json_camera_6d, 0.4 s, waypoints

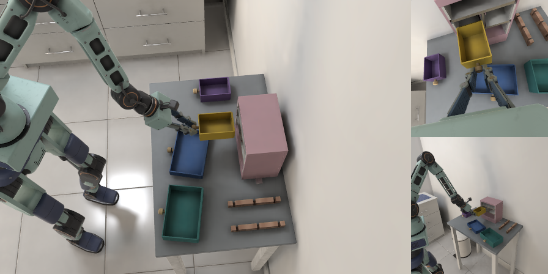R -51 -33 1301, 62 31 72, 9 89 -46, 19. Base. Camera 2073, -1 -44 -90
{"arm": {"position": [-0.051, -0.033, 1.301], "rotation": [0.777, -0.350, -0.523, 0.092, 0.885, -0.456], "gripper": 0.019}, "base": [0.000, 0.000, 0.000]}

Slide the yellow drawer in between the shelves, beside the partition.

{"arm": {"position": [0.032, -0.041, 1.305], "rotation": [0.773, -0.353, -0.526, 0.107, 0.891, -0.442], "gripper": 0.012}, "base": [0.000, 0.000, 0.000]}
